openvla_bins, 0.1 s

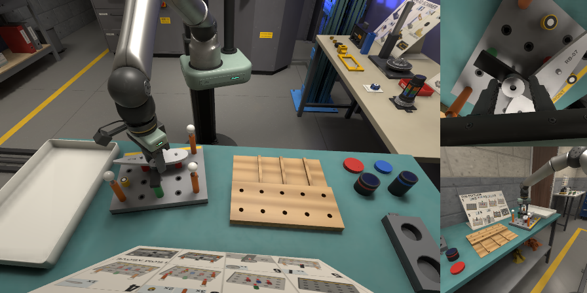R -174 44 581, 2 71 70, -74 -47 49, 44. Base. Camera 538, -1 -71 -70

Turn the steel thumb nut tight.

128 128 128 128 128 128 9 128 128 128
